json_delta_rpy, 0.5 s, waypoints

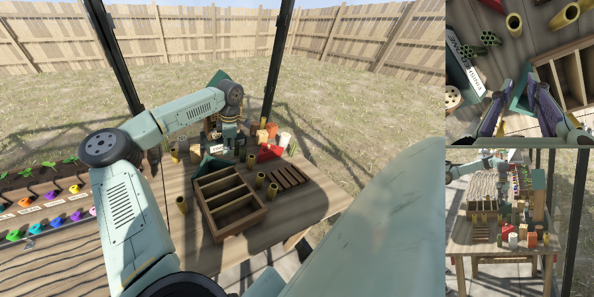R 598 -355 142, 0 0 -100, -83 55 0, 29. Base. Camera 224 -51 561, 61 -45 -65, -59 -80 0

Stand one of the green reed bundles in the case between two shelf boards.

{"arm": {"position": {"x": 45.9, "y": -73.8, "z": -1.1}, "rotation": {"roll": 0.2, "pitch": -0.4, "yaw": -41.2}, "grip": 0.39}, "base": {"forward": 0.2, "left": 0.2, "turn_left": 0.0}}
